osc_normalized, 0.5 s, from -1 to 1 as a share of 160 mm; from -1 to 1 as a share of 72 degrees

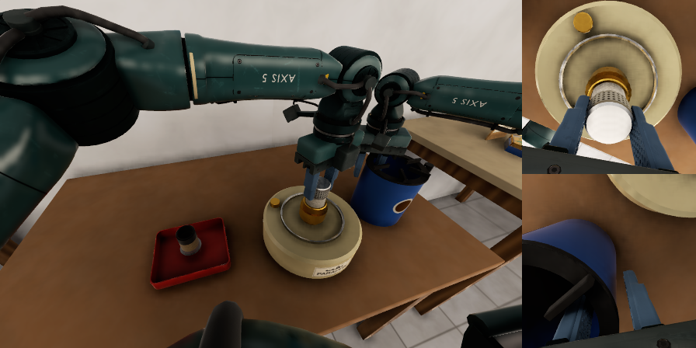R 467 -341 120, -2 -4 -100, 40 91 -4, 31. L 382 -171 167, 0 0 -100, 40 -91 0, 41. Base. Head -9 39. Camera 114 -13 439, 77 -12 -63, -15 -99 0

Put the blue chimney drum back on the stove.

[-0.002, 0.000, -0.005, 0.000, 0.000, 0.000, 1.00, 0.000, 0.000, 0.000, 0.000, 0.000, 0.000, 0.44, 0.000, 0.000, 0.000, 0.000, 0.000]
